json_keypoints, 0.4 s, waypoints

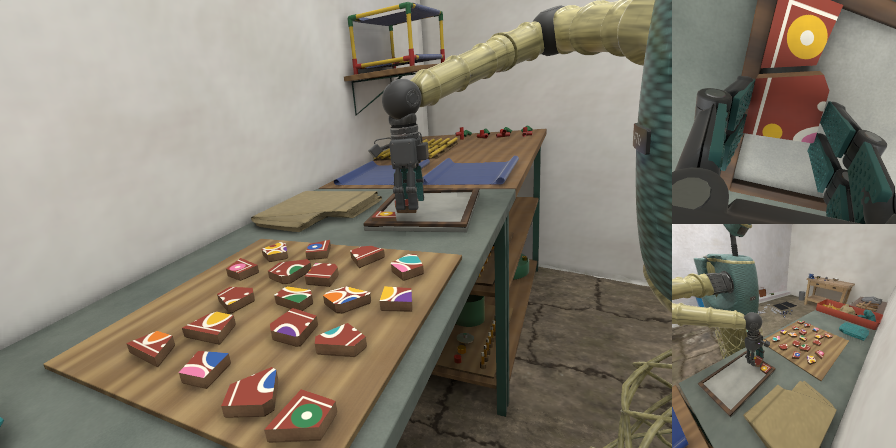R 570 -365 68, 0 -1 -100, 0 -100 1, 58. Base. Camera 328 579 344, 41 -86 -31, -91 -38 -13
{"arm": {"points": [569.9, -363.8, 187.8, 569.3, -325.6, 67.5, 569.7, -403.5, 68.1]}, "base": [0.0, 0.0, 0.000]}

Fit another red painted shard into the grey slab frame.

{"arm": {"points": [569.6, -365.0, 178.5, 568.9, -331.6, 58.6, 570.0, -398.2, 58.5]}, "base": [0.4, 0.0, 0.000]}
